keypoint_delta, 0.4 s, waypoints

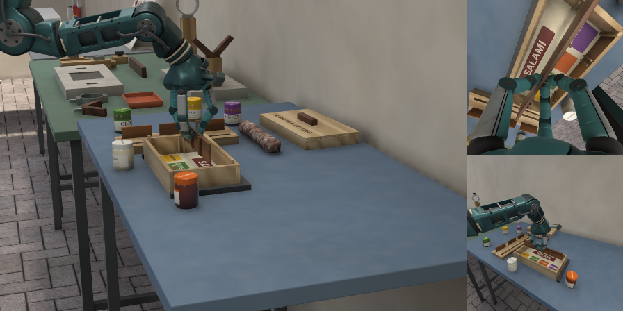R -96 402 1558, 2 100 0, -96 2 -28, 5, tips 0 -15 152, 8 4 150, -8 4 150. Base. Camera 491, -1 28 96, 100 2 0

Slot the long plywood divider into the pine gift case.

R499507502514500502489501495t500537471i485476483m514477485
